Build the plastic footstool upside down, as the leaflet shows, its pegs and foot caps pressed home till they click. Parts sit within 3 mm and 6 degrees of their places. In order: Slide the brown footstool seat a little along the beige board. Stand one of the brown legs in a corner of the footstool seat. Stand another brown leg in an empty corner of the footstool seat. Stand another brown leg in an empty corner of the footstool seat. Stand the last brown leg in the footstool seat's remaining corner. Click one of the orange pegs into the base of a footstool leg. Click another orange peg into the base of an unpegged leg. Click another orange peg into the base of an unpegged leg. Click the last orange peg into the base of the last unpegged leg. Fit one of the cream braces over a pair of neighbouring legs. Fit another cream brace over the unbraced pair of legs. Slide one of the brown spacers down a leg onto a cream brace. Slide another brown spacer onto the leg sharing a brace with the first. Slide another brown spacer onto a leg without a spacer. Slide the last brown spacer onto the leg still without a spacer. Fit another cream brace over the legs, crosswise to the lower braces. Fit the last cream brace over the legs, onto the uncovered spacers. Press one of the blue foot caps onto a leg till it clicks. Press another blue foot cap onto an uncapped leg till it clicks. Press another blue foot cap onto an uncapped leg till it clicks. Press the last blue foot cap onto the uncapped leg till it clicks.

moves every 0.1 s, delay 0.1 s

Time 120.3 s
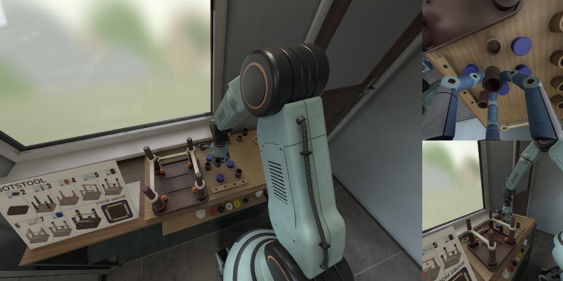C549 R504655359500600501551499586029t500476646i520511646m482511646e525524306

R473458488500484500500
R470462488500484499500m517489491
R465463489499484499500
R462466491499485500500
R460469493499486501500
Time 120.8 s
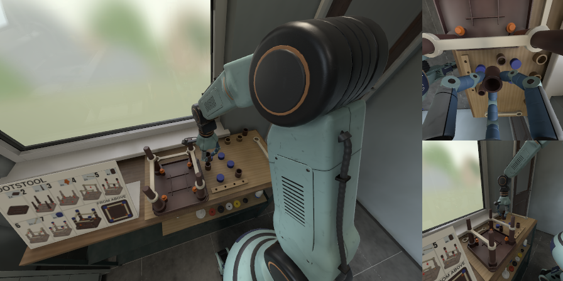C549 R487633352501600501523499597029t500476646i520511646m482511646e523517293

R459472496499486500500
R455474498500485500500
R454477500500486500500
R453479502500486501500
R452482503499486501500
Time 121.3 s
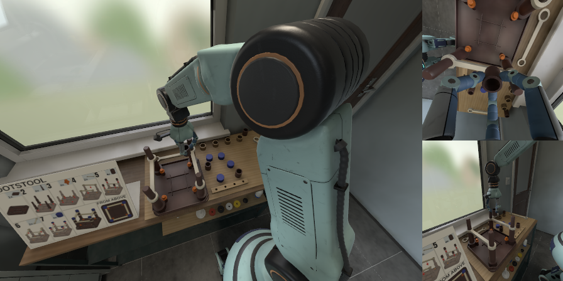C549 R463618350501600501496499600029t500476646i520511646m482510646e515519292

R451483504500486500500
R451485506500486500500
R450487506500486501500
R452489506500485501500
R455492505500484501500
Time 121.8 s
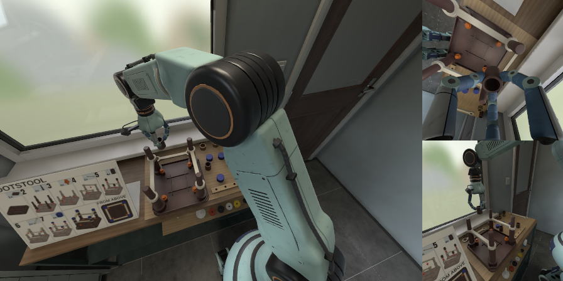C549 R436609353501600501469500595029t500476646i520511646m482510646e499530298

R462497504500484500500
R477502503500487500500
R489504501500490501500
R497502500t500514494i482491491m516490492
hold
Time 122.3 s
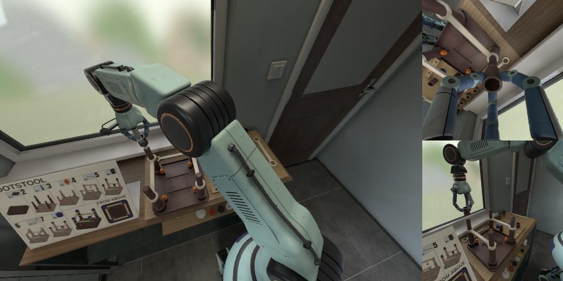C549 R422609354501600501447500585029t500476646i520511646m482510646e491539301

hold
R502509501499500501500
R504518501498500502500
R503518501498500502500
R501515500
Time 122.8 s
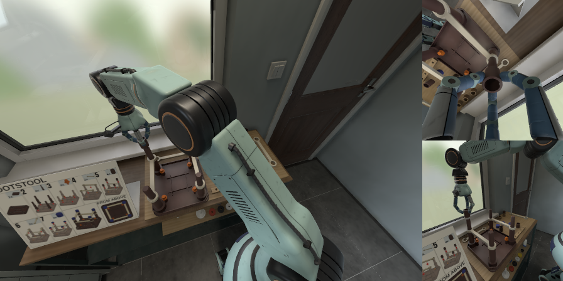C549 R423614354499600499447500585029t500476646i520511646m481511646e492539302

R500520499
R499525500
R499531500
R500533500
R500528500
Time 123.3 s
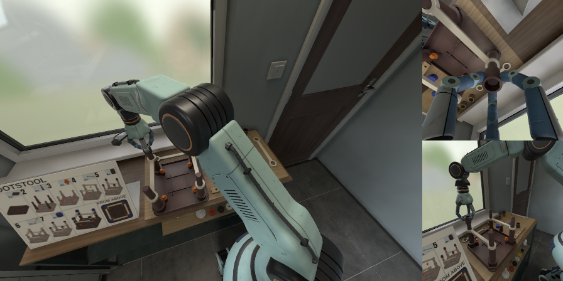C549 R423627354498600498447501585029t500476646i520511646m481511646e490542303

R500519500
R500509500
R500502500
hold
hold
R500500500t500511496i487492494m513492494
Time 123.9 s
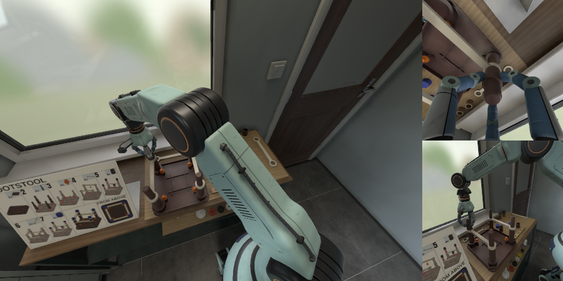C549 R423634354498600498447500585030t500476646i520511646m481511646e489544304

Rt500504498i495497498m504497498
Rt500499500i501501500m499500500
Rt500497500i503502500m497502500
Rt500496500i504502500m496502500
hold
Ri503501500m496502500
Rt500499500i502501500m497502500
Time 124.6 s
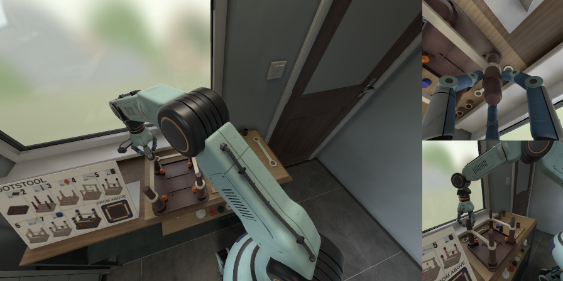C549 R423634354498600498447500585040t500472646i524514646m476513646e489544304

Rt500499500
hold
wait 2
R500487500t500493500i506504500m495504500
R500473500500499500500
R500468499500497500500m495503500
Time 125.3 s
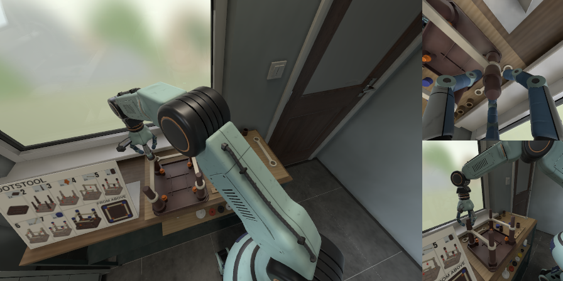C549 R423628354498600498446500584051t500466646i529517646m471517646e490542303

R501471496500494499500
R508480489500488499500
R517492482500483500500
R532500479500482500500
R544505480500483499500
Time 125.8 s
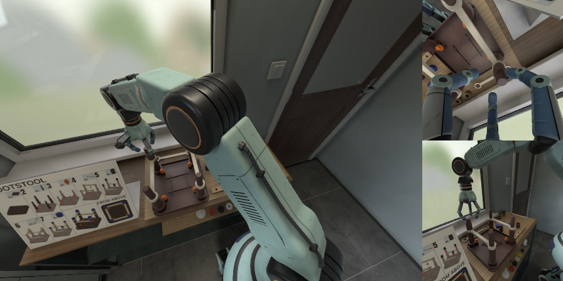C549 R431620347499600499428500569056t500464646i531518646m469518646e497531297

R550508484500485499500
R553510489500487500500
R554510495499488499500
R553510499499489499500
R553512502500489499500
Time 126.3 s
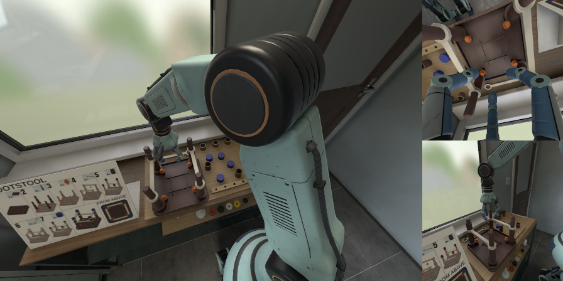C549 R459625342499600499413500549056t500464646i531518646m469518646e514519291

R554513505500489499500
R551514509500490499500
R549517512500489499500
R546521516500488499500
R541525520500488500500
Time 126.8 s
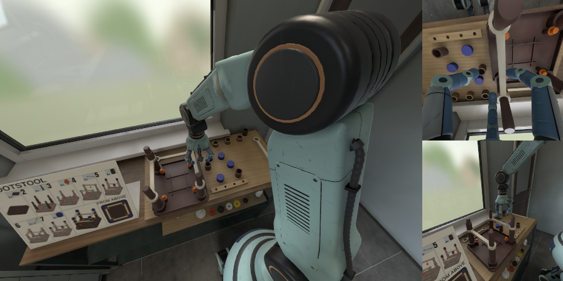C549 R487634348500600499404500529057t500464646i531518646m469518646e524517293

R531533525501487500500
R517538527501486499500
R500543524501488499500
R487545518501490499500
R486537511501494500500
